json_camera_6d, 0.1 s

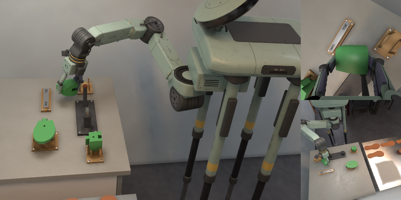R -343 -51 1719, -36 74 57, 68 -22 70, 72. Base. Camera 1072, 9 -81 -58
{"arm": {"position": [-0.343, -0.051, 1.719], "rotation": [-0.643, -0.639, 0.422, 0.676, -0.215, 0.705], "gripper": 0.072}, "base": [0.000, 0.000, 0.000]}

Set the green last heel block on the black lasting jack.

{"arm": {"position": [-0.349, -0.045, 1.706], "rotation": [-0.688, -0.671, 0.278, 0.564, -0.252, 0.786], "gripper": 0.062}, "base": [0.000, 0.000, 0.000]}
